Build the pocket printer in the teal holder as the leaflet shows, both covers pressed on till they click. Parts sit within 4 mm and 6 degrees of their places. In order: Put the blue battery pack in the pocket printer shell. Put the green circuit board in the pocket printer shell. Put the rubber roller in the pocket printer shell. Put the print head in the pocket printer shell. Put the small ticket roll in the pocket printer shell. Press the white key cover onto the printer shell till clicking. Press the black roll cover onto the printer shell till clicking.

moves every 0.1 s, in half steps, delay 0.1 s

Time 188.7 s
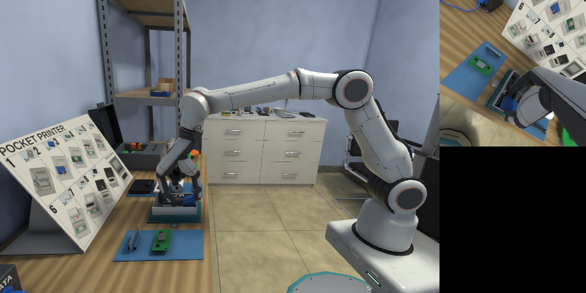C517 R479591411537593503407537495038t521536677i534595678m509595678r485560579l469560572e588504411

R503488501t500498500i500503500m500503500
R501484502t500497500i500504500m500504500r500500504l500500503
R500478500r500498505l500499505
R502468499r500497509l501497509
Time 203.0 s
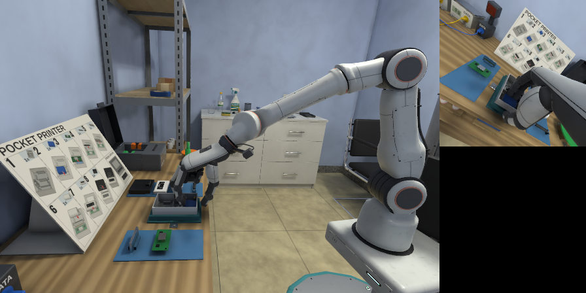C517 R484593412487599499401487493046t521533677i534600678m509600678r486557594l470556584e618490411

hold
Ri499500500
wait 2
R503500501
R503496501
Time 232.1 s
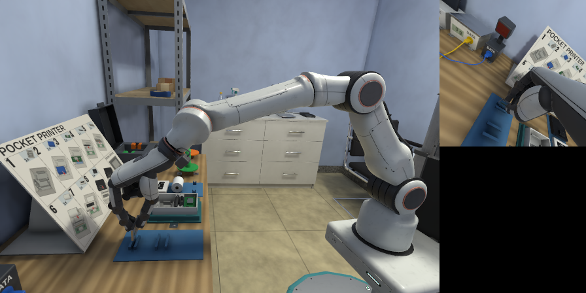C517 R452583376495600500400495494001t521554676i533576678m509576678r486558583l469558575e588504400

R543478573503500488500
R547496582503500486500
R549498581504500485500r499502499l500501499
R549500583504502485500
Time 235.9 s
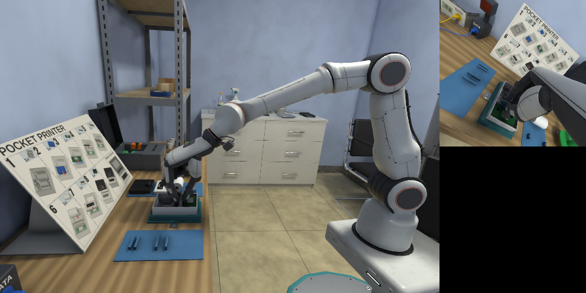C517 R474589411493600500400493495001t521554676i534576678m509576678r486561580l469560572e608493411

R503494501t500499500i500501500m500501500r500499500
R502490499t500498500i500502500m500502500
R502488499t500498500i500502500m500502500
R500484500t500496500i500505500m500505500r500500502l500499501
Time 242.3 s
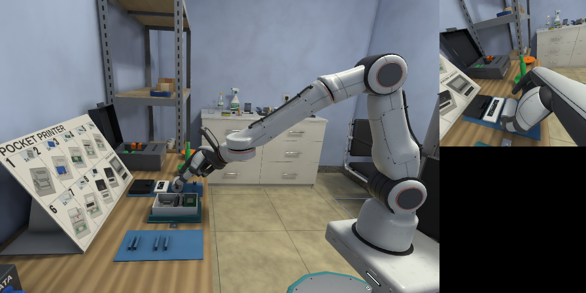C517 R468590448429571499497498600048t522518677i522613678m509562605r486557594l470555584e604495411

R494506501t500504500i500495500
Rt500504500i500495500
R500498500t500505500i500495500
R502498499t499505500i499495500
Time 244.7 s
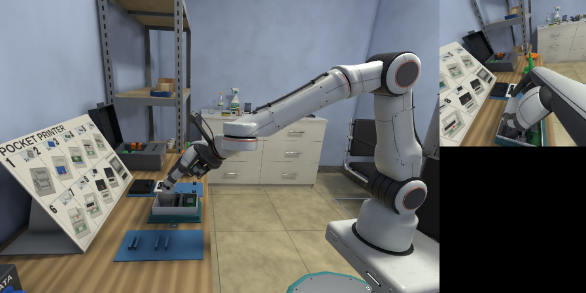C517 R465577414430571495498505600033t521528677i521602678m509564589r486561580l469559572e607494402

R500530480498498501500
R502526495
R503516503
hold
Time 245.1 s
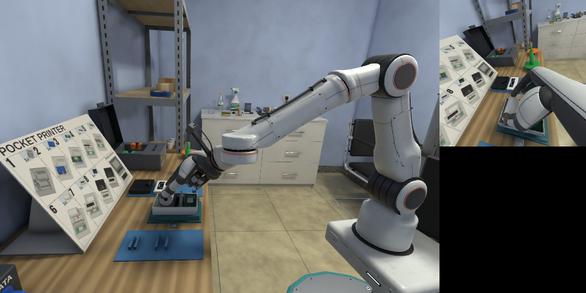C517 R464583411430571494497505600033t521528677i521602678m509564588r486561580l469559572e605495401

hold
hold
hold
R500500500
R498504501
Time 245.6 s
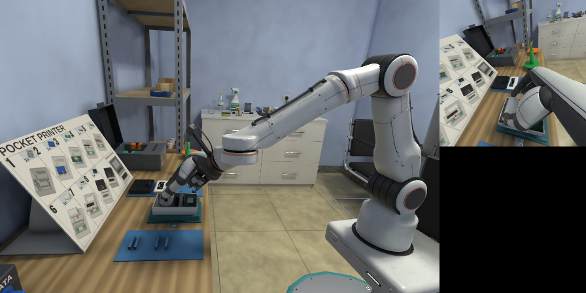C517 R464583411430571494497505600033t521528677i521602678m509564588r486561580l469559572e605495401

R496506502497500499500
R496506502
R496506500498500501500
R497508499
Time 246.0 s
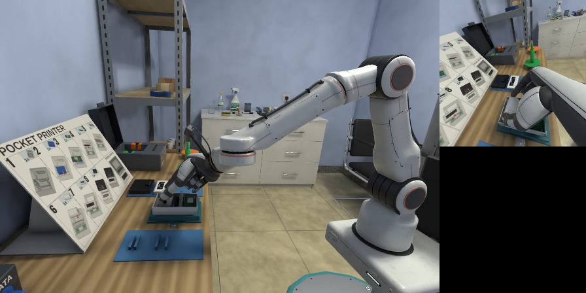C517 R463585411430571493497507600033t521528677i521602678m509564588r486561580l469559572e603496401

R500508500
R503508501
R503506501
R503504501
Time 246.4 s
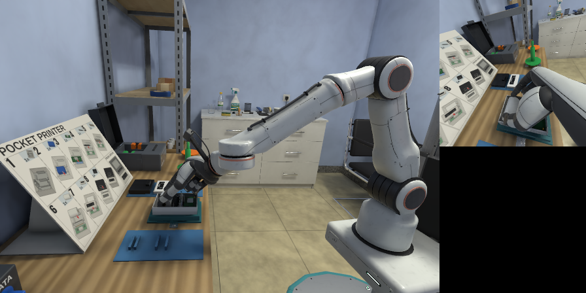C517 R463587411430571493497507600033t521528677i521602678m509564588r486561580l469559572e602496401

R503502501503500501500
R503500501504500500500
R501502497506500499500
R501502497507500501500
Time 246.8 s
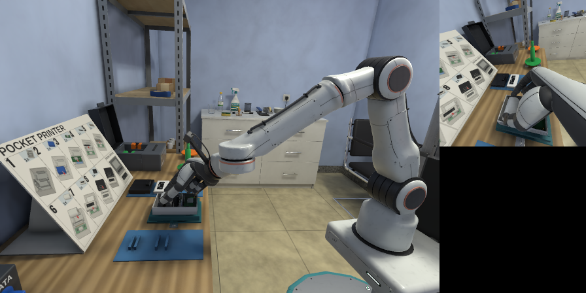C517 R463588411430571495497504600033t521528677i521602678m509564588r486561580l469559572e601496400

hold
hold
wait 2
Rt501506499i501494499
R503496501t500501500i500499500
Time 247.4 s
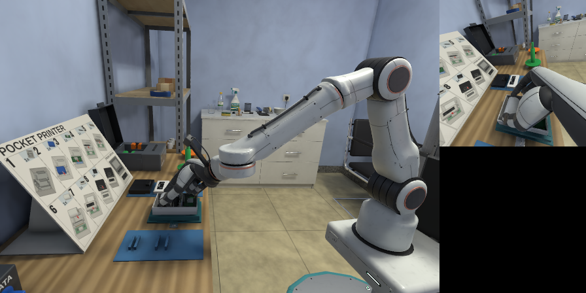C517 R463588410429571496497502600033t521528677i521602678m509564588r486561580l469559572e601497400

R503494501t500499500i500501500
R503492501t500499500i500502500
R500492500t500498500i500502500
R500490500t500497500i500504500m500499504r500499502l500499502
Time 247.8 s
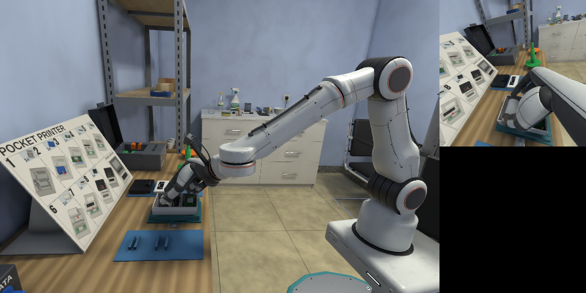C517 R463587410429571496497502600036t521527677i521604678m509564588r486561580l469559572e602496400

R503488501i500504500m500498509r500500505l500499504
R503484501m500497511r500499506l500498504
R503478501m500499510r500499504l501497508
R501476502m500501507r500496506l501498506
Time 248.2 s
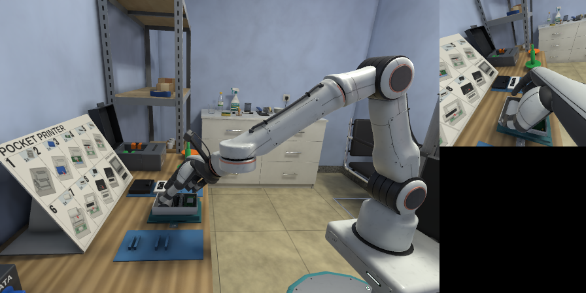C517 R463584410429571496497502600039t521524677i521608678m509561600r486560586l469557578e603496400

R503484501m500501505r500497505l500501504
R503494501r500498505l501500503
Rr500500503
Rr500500503
R500498504t500498500i500503500
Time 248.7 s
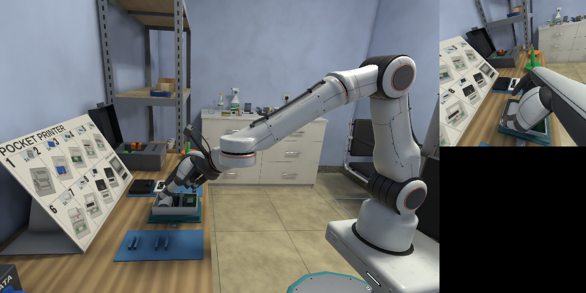C517 R463582410429571496497502600039t521524677i521608678m509562605r486557592l470556584e604495401

R498498520t500493500i500508500l500500501
R494498542502500499500t500487500i500513500
R492498567502498499500t500484500i500516500
R488498584t500482500i500517500
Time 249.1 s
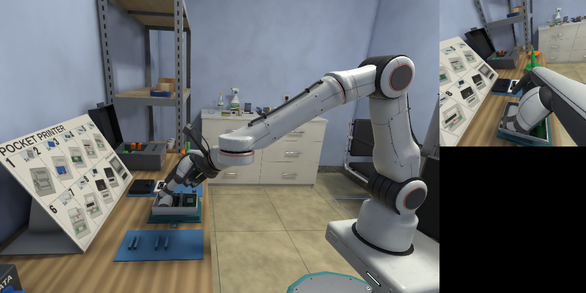C517 R462582416430571497496501600054t521515677i521619678m509562605r486557594l469556585e603495403

R487498595502498499500t500487500i500513500
R487498595
R488504593502498499500i500502500
R489512585
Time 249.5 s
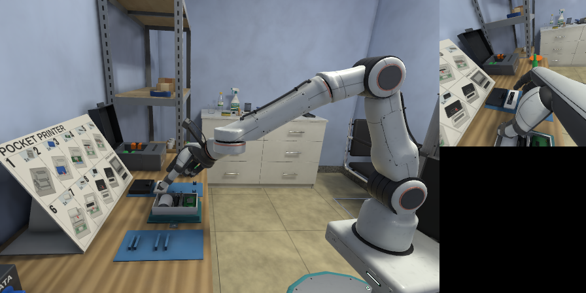C517 R458583437431572496494500600078t521499677i521634678m509562605r486557594l469556585e601496409

R492528558503500501500
R498540529
R501540508
R503528501
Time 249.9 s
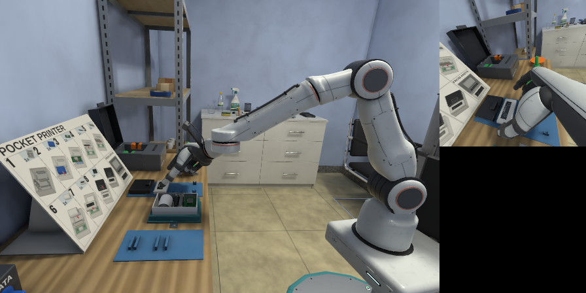C517 R457590447431572496493499600078t521499677i521634678m509562605r486557594l469556585e597498412

R502514499
hold
hold
R491510500t500501500i500498500
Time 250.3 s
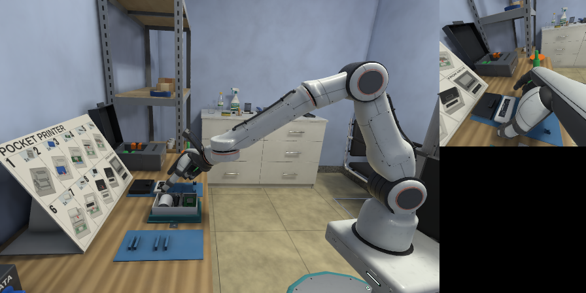C517 R457593447431572496494499600078t521499677i521634678m509562605r486557594l469556585e596499412

R480520498t500503500i500495500
R480524498502500499500
R484516498t500503500i500495500
R491510500t500503500i500495500
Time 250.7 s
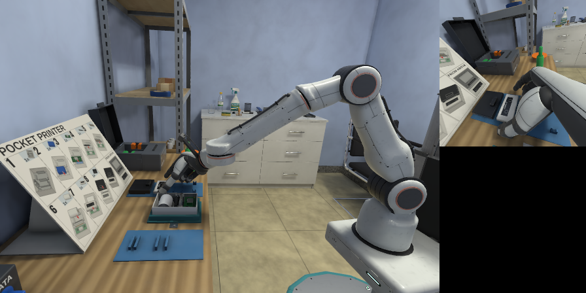C517 R453597447431572497494498600073t521502677i521630678m509562605r486557594l469556585e591502412

R494504501t500503500i500495500
R497502499t500503500i500495500
Rt500503500i500495500
Rt500503500i500495500
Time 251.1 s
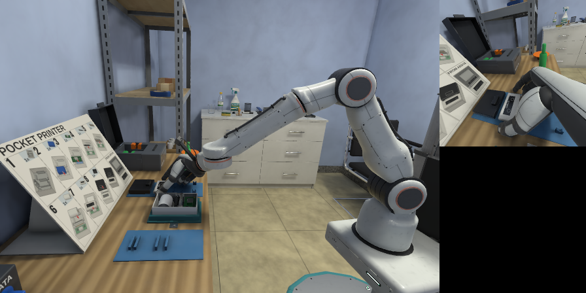C517 R451599447431572497494498600066t522505677i521623678m509562605r486557594l469556585e589503412

R503498501t500503500i500495500
Rt500503500i500495500
Rt500503500i500495500
Rt500503500i500495500
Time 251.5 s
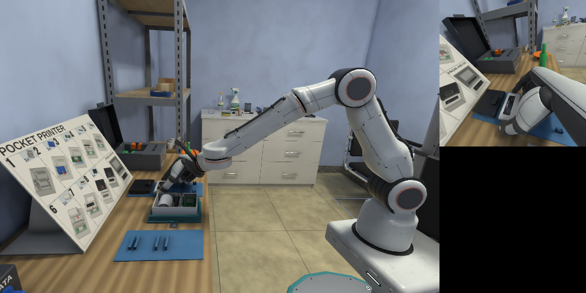C517 R451599447431572497494498600060t522509677i521617678m509562605r486557594l469556585e589503412

Rt500499500i500499500
Rt500504500i501495500m500500499r500500498l501500498
Rt500510500i501491500m500499495r500500496l501501496
R502494499t500513500i501488499r500500496
R502476499m500500495r500500496l501501496
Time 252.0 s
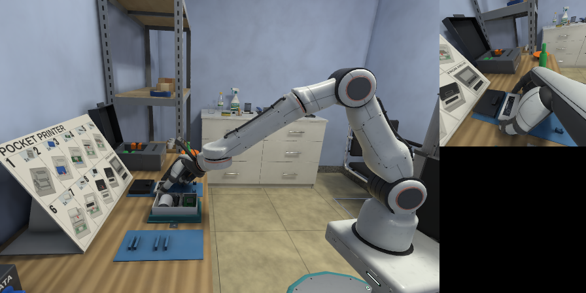C517 R451598447431572497494498600057t521510677i522614678m509561601r486557590l470557581e590503412

R504452498t501514500i501487499m500500495r500500496l501501497
R510428489r500500496l501501497
R522416475m500500496r500501496l500501497
R545438452m500500496r500501496l500500497
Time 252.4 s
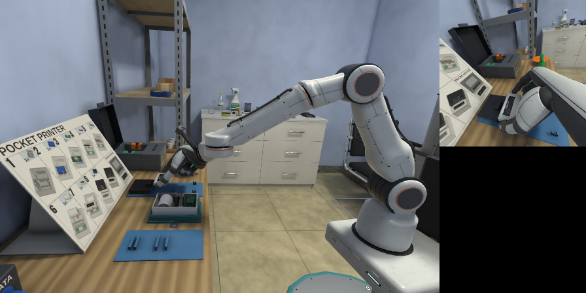C517 R454585444431572497494498600056t521510677i522614678m509561596r486557586l470558577e597498410

R565474434m500500496r500501496l500501497
R574494424m500501496r499501496l500501497
R573498422
R574500424m500502498r499502498l500501498
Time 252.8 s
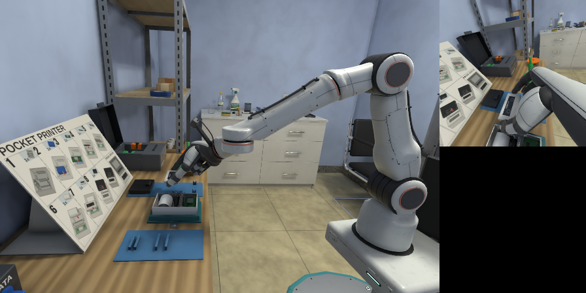C517 R468581429430572498494498600057t521510677i522614678m509562591r486558581l469559574e610493406

R574502424
R563502435
R548504451m500501499r500502499
R534510468
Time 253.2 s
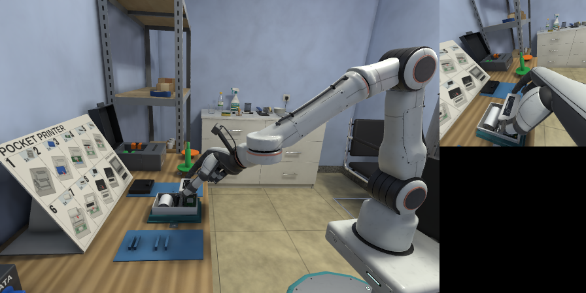C517 R482581415430572498494498600058t521510677i522614678m509564589r486560580l469560573e620490404

R522512480
R509508492
R504504498
hold
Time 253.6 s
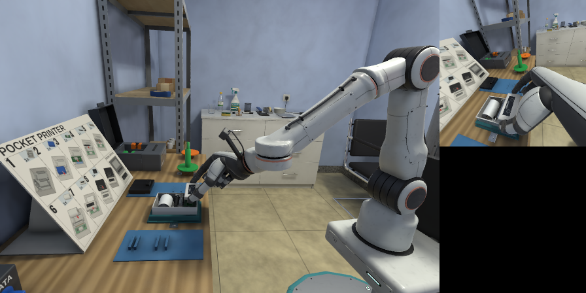C517 R484583412431572497494498600058t521510677i522614678m509564589r486561579l469560572e621490404

hold
R491508500
R484518498499502498500
R488522498
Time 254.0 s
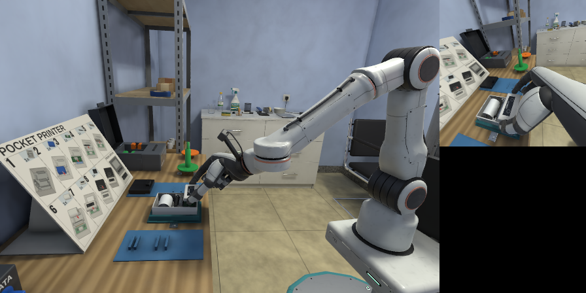C517 R482585412431573497494499600058t521510677i522614678m509564589r486561579l469560572e618490403

R496516502
R503512501501500502500
R503508501
hold
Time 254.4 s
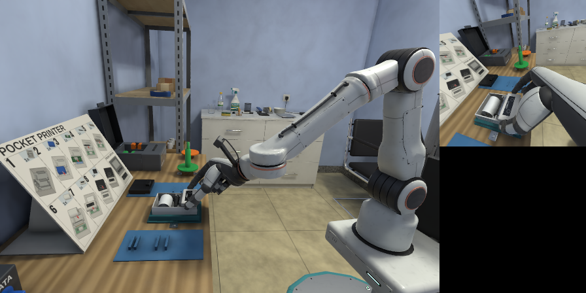C517 R482589412431572498495498600058t522510677i522614678m509564589r486561579l469560572e616491403

hold
R501502502t502517499i501484498m500500501
R501504502t502526498i501475496r500500501l501499501
R502508499t502529497i502472495l500499500
R502512499t501531497i502471495r499500500
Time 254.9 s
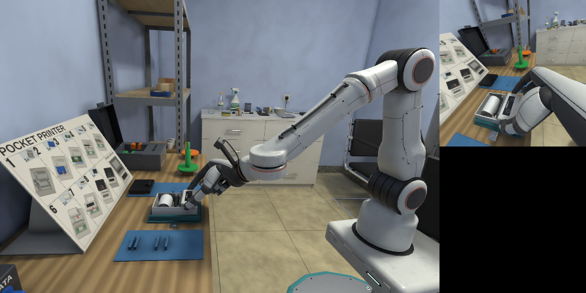C517 R482589412431572498495498600057t523511677i521614678m509564590r486561580l469559573e615491403

R503516501m500500499
R501520502t500530497r500501499l501501500
R500524500
R500528500
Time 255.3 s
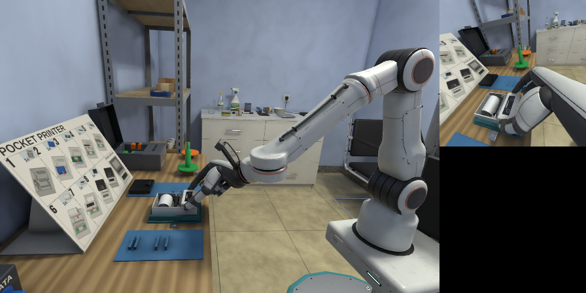C517 R482590412430571498495498600057t524511677i521614678m509564589r486561580l469560572e615491402

hold
hold
hold
R500516500t498515500i501485499
R500508500t499500500i500499500
